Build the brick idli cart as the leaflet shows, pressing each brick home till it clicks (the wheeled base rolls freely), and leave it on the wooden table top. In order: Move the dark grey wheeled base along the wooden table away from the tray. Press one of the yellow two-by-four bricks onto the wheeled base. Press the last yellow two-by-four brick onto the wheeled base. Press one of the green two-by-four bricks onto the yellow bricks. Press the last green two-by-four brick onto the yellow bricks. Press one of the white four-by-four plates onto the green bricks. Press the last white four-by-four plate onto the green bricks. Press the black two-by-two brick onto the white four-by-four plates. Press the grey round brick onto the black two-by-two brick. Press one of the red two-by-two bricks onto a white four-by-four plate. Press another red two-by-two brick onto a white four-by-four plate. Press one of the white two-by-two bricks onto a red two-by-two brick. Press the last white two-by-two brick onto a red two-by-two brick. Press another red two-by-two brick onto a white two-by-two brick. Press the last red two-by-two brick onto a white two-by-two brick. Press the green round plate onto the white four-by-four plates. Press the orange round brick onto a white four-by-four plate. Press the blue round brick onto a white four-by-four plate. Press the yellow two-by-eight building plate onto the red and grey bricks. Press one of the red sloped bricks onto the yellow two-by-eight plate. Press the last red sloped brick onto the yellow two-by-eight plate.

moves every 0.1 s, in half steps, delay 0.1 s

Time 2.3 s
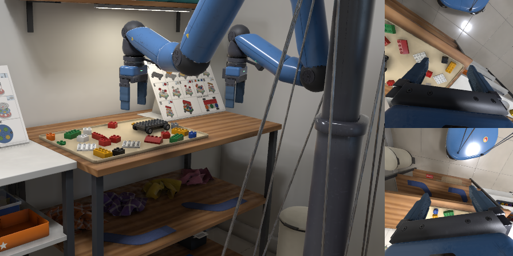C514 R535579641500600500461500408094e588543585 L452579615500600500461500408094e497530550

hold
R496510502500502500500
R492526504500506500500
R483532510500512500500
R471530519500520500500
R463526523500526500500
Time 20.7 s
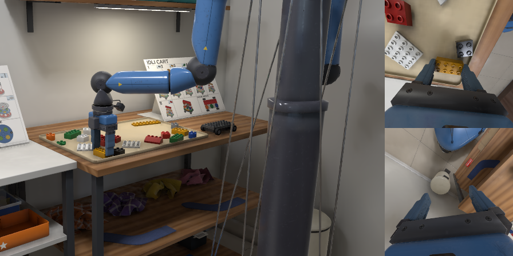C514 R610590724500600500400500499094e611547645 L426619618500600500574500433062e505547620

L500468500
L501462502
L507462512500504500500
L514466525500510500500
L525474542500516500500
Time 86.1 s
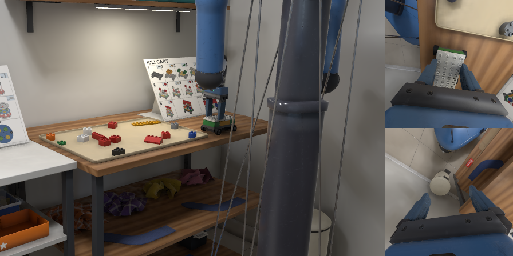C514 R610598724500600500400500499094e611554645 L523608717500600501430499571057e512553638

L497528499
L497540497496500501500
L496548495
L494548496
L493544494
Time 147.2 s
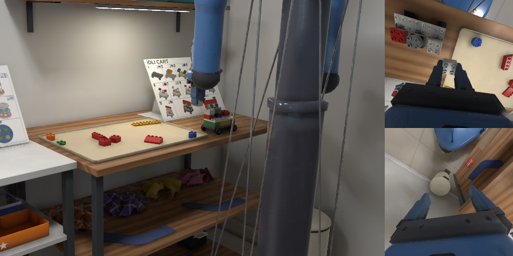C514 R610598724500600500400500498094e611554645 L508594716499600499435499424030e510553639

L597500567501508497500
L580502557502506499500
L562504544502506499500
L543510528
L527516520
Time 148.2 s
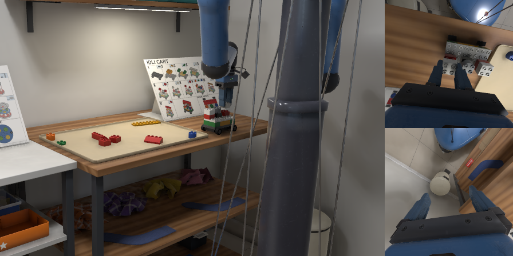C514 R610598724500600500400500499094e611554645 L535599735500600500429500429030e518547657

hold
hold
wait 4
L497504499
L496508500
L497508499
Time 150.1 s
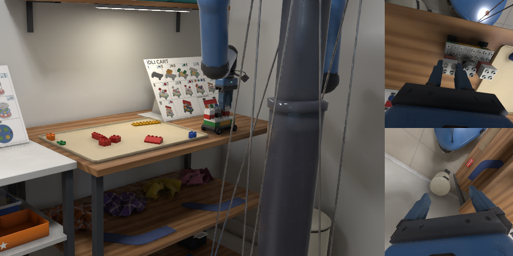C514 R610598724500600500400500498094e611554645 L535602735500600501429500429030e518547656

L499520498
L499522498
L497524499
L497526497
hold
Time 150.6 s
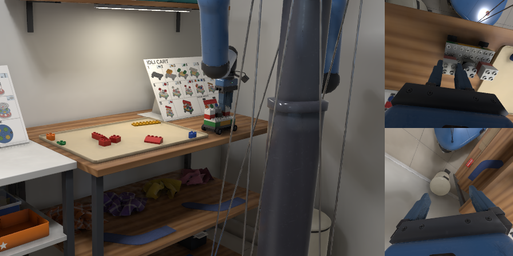C514 R610598723500600500400500499094e611554645 L535603735500600500429500429031e518547657

hold
L497514497
L497504497498500501510
L497500497498500501509
hold
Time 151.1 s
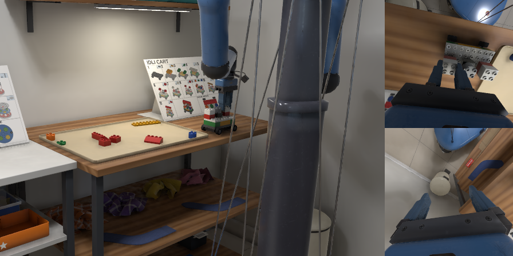C514 R610598723500600500400500499094e611554645 L535603735500600500429500429030e518547657

hold
hold
hold
L501498502
L501488502
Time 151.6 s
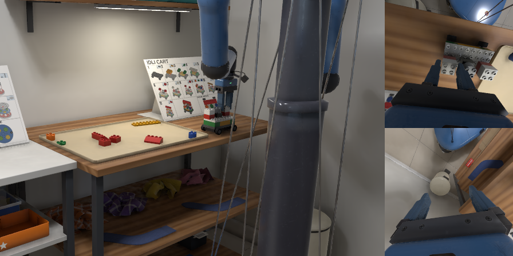C514 R610598724500600500400500499094e611554645 L534603734500600500429500429039e518547657

L500480500
L499474498
L499474496
L488474492500496500500
L476478482500490500509
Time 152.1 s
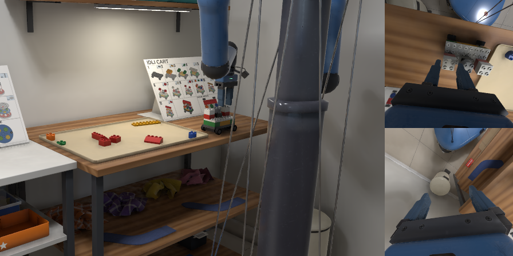C514 R610598724500600500400500499094e611554645 L534597734500600500429500429039e518547657

L458484469500482500500
L442492456500476500500
L424498444500468500500
L412500435500464500500
L406502429500460500500
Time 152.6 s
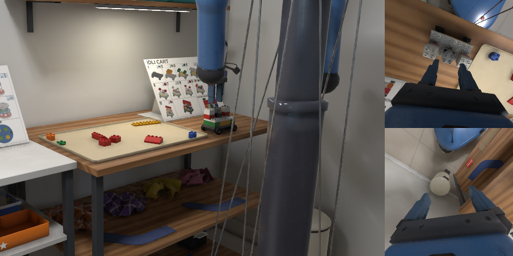C514 R610598724500600500400500498094e611554645 L521594725500600500444500417048e513551647

L402506425498458501500
L400510425498458501500
L398512426500458500500
L400518425501458502500
L399524423499458503500
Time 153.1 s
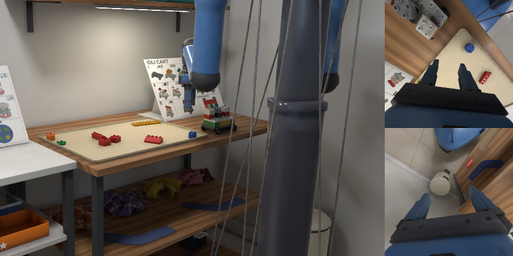C514 R610598724500600500400500499094e611554645 L494595705501600500480500402048e509555628

L397530424498458501500
L396534427499458503500
L398536426499458503500
L398536426499458503500
L397536424498458501500
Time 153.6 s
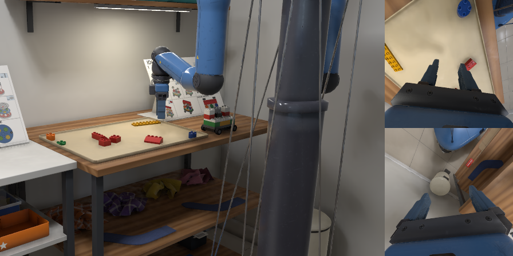C514 R610598724500600500400500499094e611554645 L466603684501600500520500402048e511555619

L397534424498458501500
L398530426499458503500
L396524427499458503500
L405518432499462503500
L415512441499466503500
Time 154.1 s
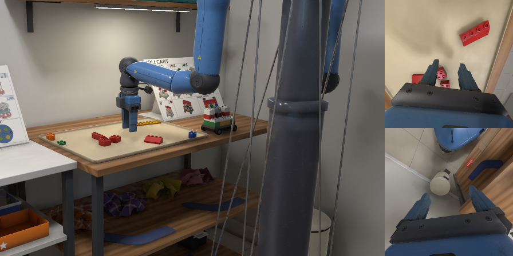C514 R610598724500600500400500499094e611554645 L439612664501600500557500418048e507555622

L432508453499472503500
L449504464500480500500
L467502476500488500500
L480500488499494503500
L491500495499496503500
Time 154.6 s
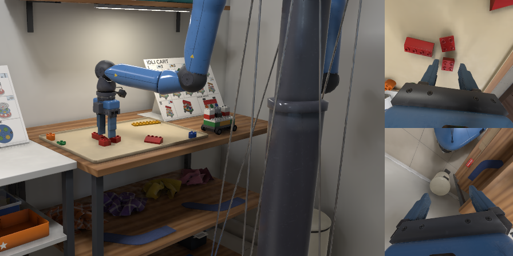C514 R610598724500600500400500498094e611554645 L423614652501600500574500433048e498554625

hold
L500498500500500500500
hold
hold
hold
L500512500
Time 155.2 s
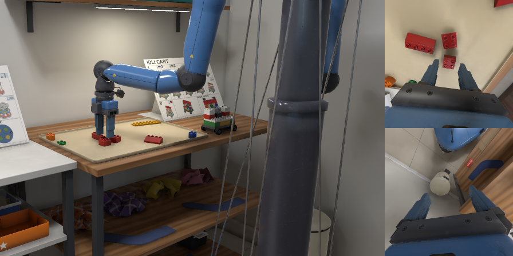C514 R610598724500600500400500498094e611554645 L422614651500600500575500434048e497554625

L499522498
L499526498
L500526500
L500518500
L500510500500500500460
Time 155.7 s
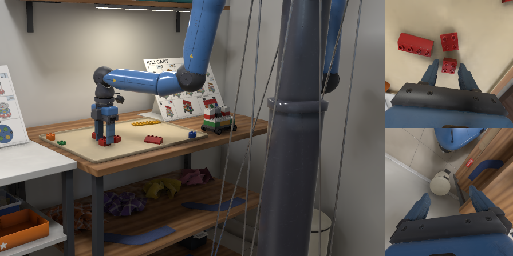C514 R610598724500600500400500499094e611554645 L421620651500600500575500434048e497554625

L500504500500500500460
L502500499500500500460
hold
hold
L500500500500500500464
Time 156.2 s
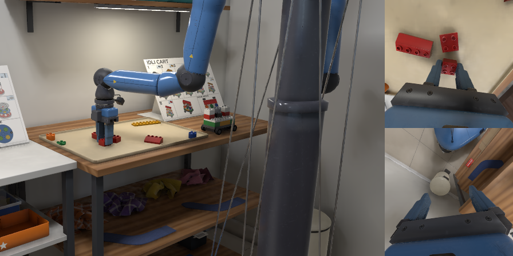C514 R610598724500600500400500499094e611554645 L422621651500600500575500434031e497554625

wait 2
L500498500
L500490500
L501478502
L507462506500502500500
L517448511500508500500
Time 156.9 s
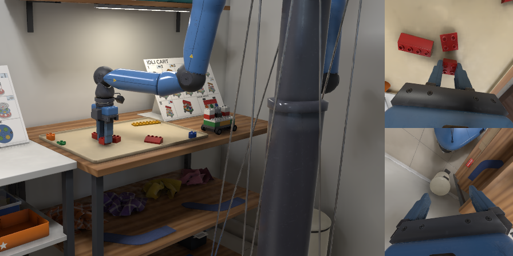C514 R610598724500600500400500499094e611554645 L422618651500600500575500434030e497554625

L532444522500516500500
L549448532499524498500
L567454545499532498500
L582462556500538500500
L592472565500544500500
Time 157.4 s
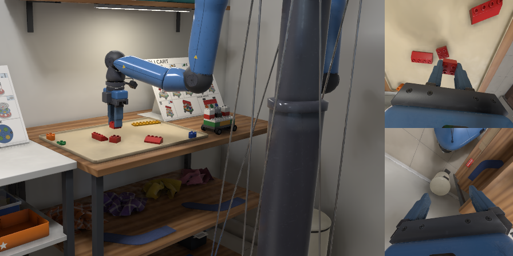C514 R610598724500600500400500499094e611554645 L432605658500600500562500422030e504555624

L598480569501550497500
L601482570501550497500
L602482569501550497500
L602482569501550497500
L601482572502550499500
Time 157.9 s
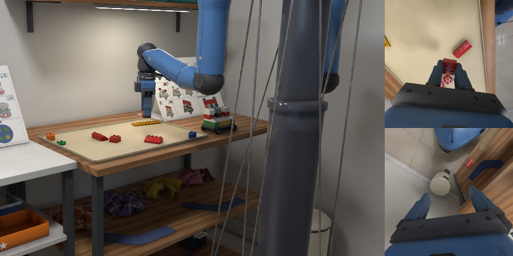C514 R610598724500600500400500499094e611554645 L459598677499600499522500402030e512555619

L601484572502550499500
L603486571499550498500
L603490571499550498500
L602494574501550497500
L601496572501550497500
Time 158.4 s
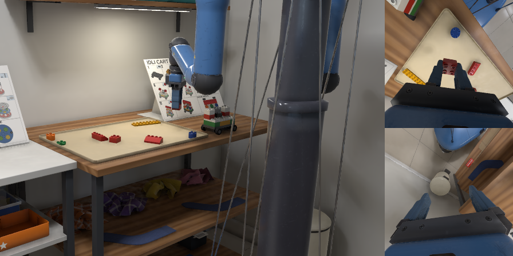C514 R610598724500600500400500498094e611554645 L487594696499600499475499403030e510555622

L599498571501550497500
L589502564501544497500
L575504554502536499500
L557504540500528500500
L541504529499520498500
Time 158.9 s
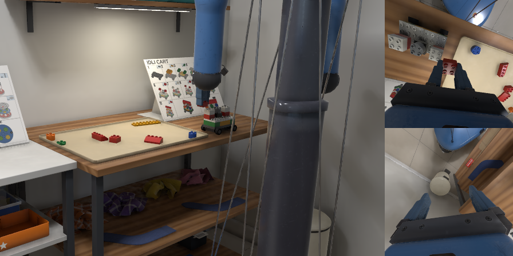C514 R610598724500600500400500498094e611554645 L512594713499600500438500422030e510554635

L524504517501512497500
L509504507
L503502503500502500500
hold
hold
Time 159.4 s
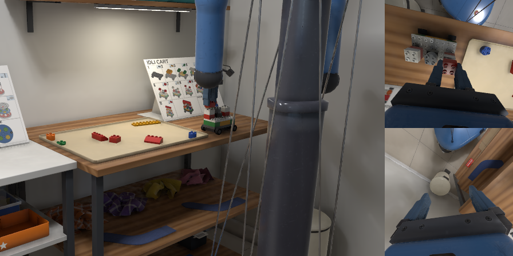C514 R610598724500600500400500498094e611554645 L518595717500600500430500429030e512553640

hold
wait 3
L498504501
L499508503
L499508503
L500506500
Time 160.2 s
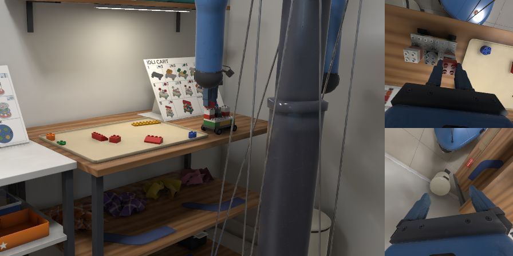C514 R610598724500600500400500499094e611554645 L518596718500600500430500429030e512553640

L500504500
L500504500
L502504499
L501504497
L503504497
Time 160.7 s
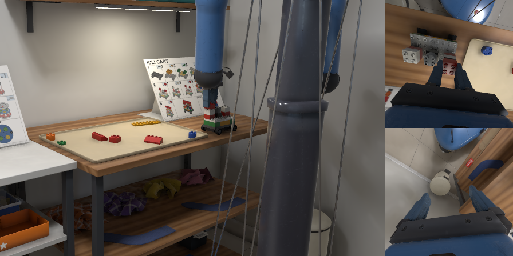C514 R610598724500600500400500498094e611554645 L518597718500600500430500429030e512553640

L502506495
L501506497
L499508498
L499514498
L499520498
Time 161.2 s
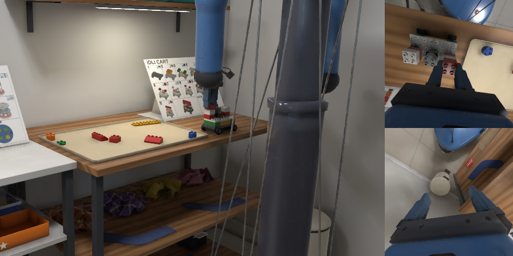C514 R610598724500600500400500499094e611554645 L518597718500600500429500429030e512553639

L499522498
L499524498
hold
hold
hold
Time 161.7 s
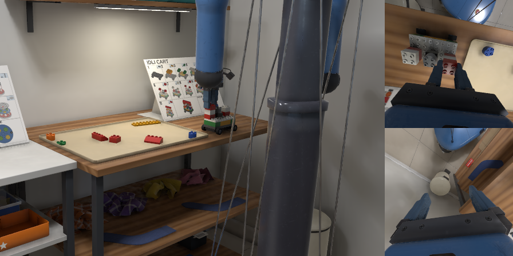C514 R610598723500600500400500499094e611554645 L518598718500600500429500429030e512553640

hold
hold
L497514497
L497502497498500501510
L497500499498500501509
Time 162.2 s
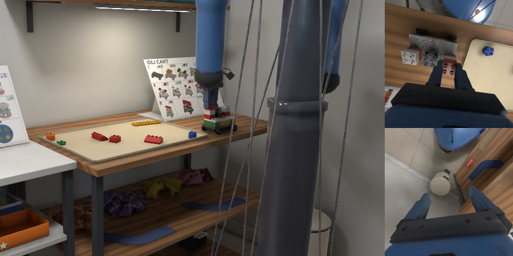C514 R610598723500600500400500499094e611554645 L518598718500600500429500429030e512553639

hold
L499500498500500500500
hold
hold
hold
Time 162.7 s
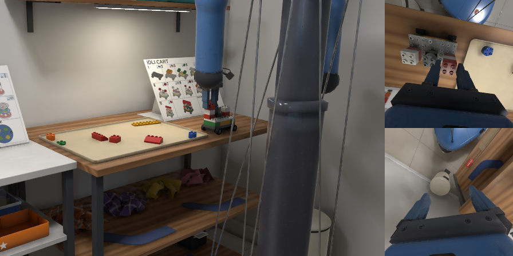C514 R610598724500600500400500499094e611554645 L518598718500600500429500429039e512553639

hold
L500498500
L500488500
L500478500
L500474500
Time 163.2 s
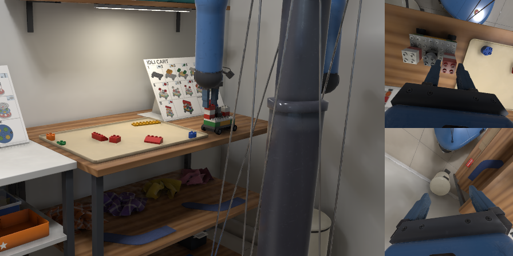C514 R610598724500600500400500498094e611554645 L518596718500600500429500429039e512553639

L497474499
L486474491500498500500
L469476482500496500509
L452486470500494500500
L434494457500492500500
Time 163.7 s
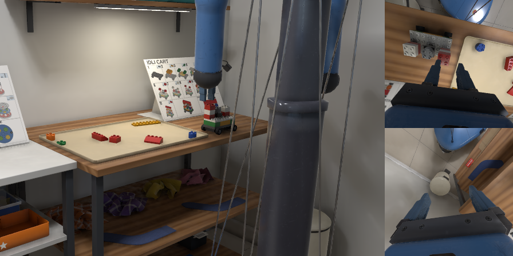C514 R610598724500600500400500499094e611554645 L513589715500600500431500428039e511553639

L414502446500490500500
L401508438500488500500
L395516434498486501500
L389524432498486501500
L389534430500486500500
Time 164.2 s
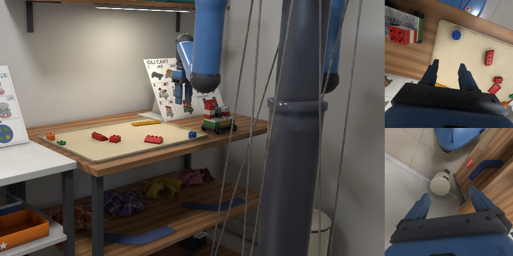C514 R610598724500600500400500499094e611554645 L488591699501600500439500421048e509555627

L389544430501486502500
L388554432499486503500
L387558430499486503500
L387556430499486503500
L389550432499486503500
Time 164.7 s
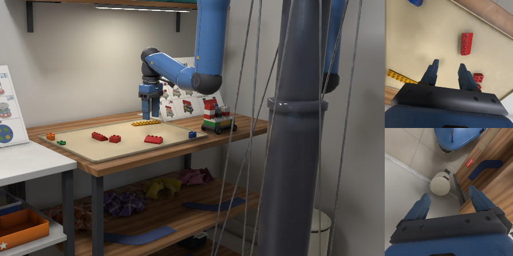C514 R610598724500600500400500499094e611554645 L457605680501600500450501413048e510555621

L398540437499488503500
L407530444499490503500
L425522456499492503500
L444512466501492502500
L463506478
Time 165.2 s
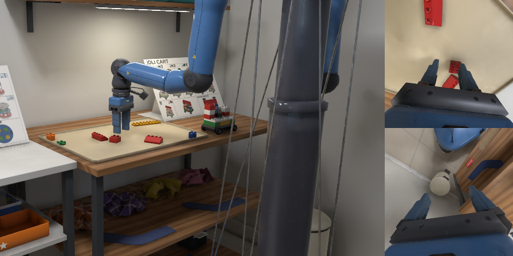C514 R610598724500600500400500499094e611554645 L433614665500600500459500409048e503555625

L480502488498498501500
L491500495
L497500499
hold
hold
hold
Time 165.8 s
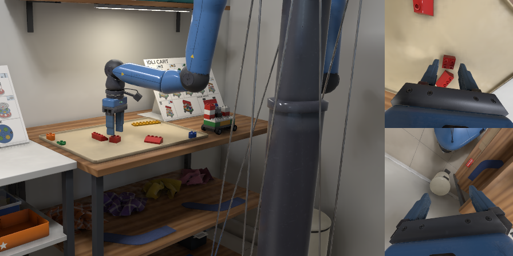C514 R610598724500600500400500498094e611554645 L429614663500600500461500408048e500554626

L500510500
L500522500
L500526500500498500500
L500524500
L500518500
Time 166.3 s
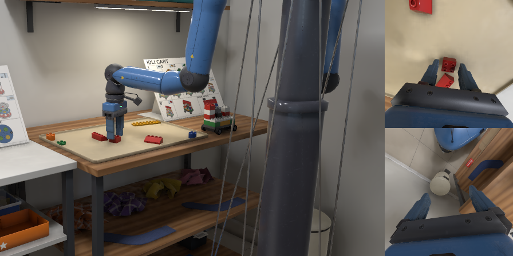C514 R610598724500600500400500498094e611554645 L429619663500600500462500408048e500554626

L500510500500500500460
L500504500500500500460
L500502500500500500460
L500500500500500500460
L500498500500500500469
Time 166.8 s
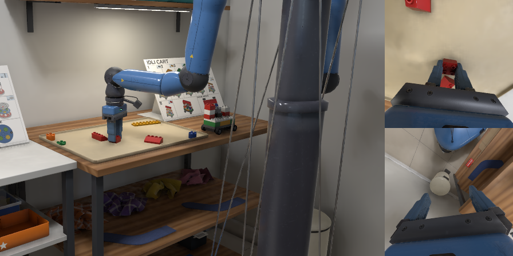C514 R610598724500600500400500499094e611554645 L429621663500600500462500408031e499554626

hold
hold
L505494502
L511488506500502500500
L524486517
L539484528500504500500
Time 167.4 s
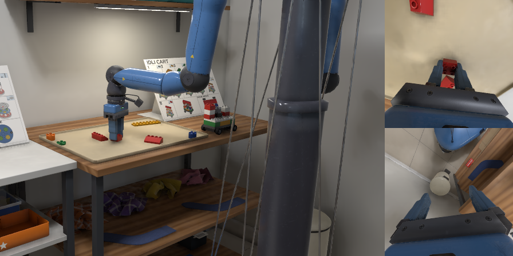C514 R610598724500600500400500499094e611554645 L430619664500600500461500408030e500554626

L558478539500506500500
L573474549502508499500
L587470558502510499500
L596466563500510500500
L600460568499510498500
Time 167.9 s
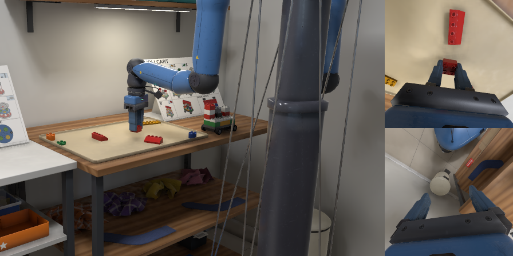C514 R610598724500600500400500499094e611554645 L450612677499600500455499411030e508555623

L601454570501512497500
L602448569501512497500
L602446568501510497500
L600448568501510497500
L600450570499510498500
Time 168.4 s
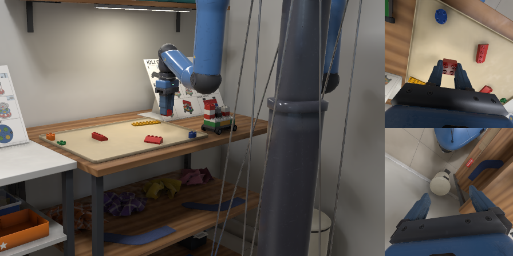C514 R610598724500600500400500498094e611554645 L477599695499600500446500416030e509555623

L600458570499510498500
L601466572502512499500
L601476572502512499500
L602482569499510498500
L600488570499510498500
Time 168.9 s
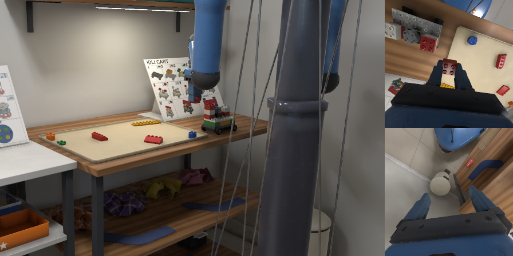C514 R610598724500600500400500498094e611554645 L505590714499600500437499422030e509554636

L599494571501510497500
L591498563502510499500
L579502555502510499500
L562510544
L545518534501504497500
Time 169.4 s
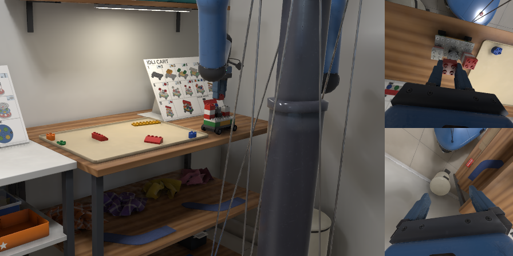C514 R610598724500600500400500499094e611554645 L529589730499600500431499428030e515549653

L528520521
L515516511500502500500
L506514504
L501512502
L500506500
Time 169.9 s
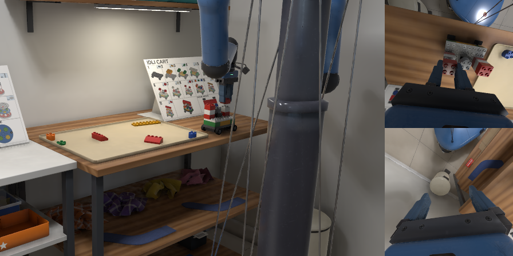C514 R610598724500600500400500498094e611554645 L535594735500600500429500429030e518547657

hold
hold
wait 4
L500504500
L498508501
L498508501
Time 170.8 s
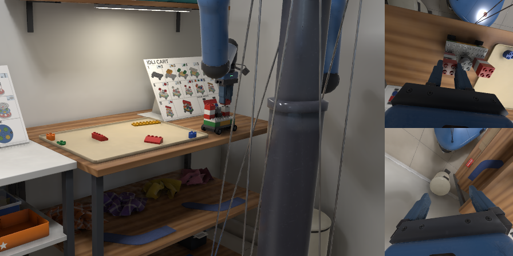C514 R610598724500600500400500499094e611554645 L535595735500600500429500429030e518547657

L500506500
L500504500
L502504499
L502504499
L501502497
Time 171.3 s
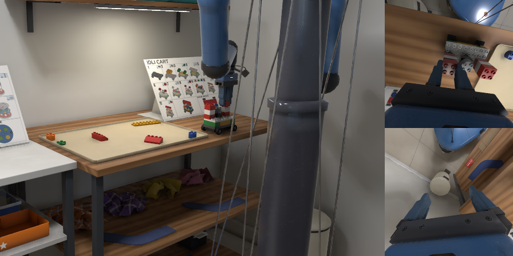C514 R610598724500600500400500499094e611554645 L535597735500600500429500429030e518547657

L503502497
hold
L501504497
L499508498
L499514498
